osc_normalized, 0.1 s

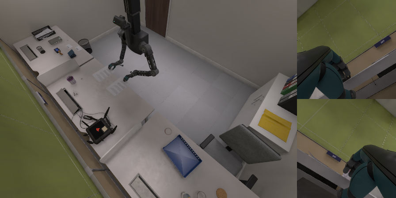R 417 -204 745, 86 -1 -50, 50 -2 86, 37, tips 15 21 124, 21 73 125, 4 73 125, -12 73 122. L 416 139 747, 86 1 -50, -50 -1 -86, 35, tips 15 -21 124, 21 -70 126, 4 -72 125, -12 -73 122. Base. Camera 1007 1213 2253, -35 -34 -87, -69 72 -1

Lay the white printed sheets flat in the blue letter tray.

[0.003, -0.002, 0.011, 0.000, 0.000, 0.000, 0.38, 0.001, 0.006, 0.000, 0.000, -0.006, 0.000, 0.000, -0.006, 0.000, 0.000, -0.008, 0.000, 0.004, -0.002, 0.013, 0.000, 0.000, 0.000, 0.46, 0.000, -0.006, 0.000, 0.000, 0.011, 0.000, 0.000, 0.008, 0.000, 0.000, 0.008, 0.000, 0.000, 0.000, 0.000]
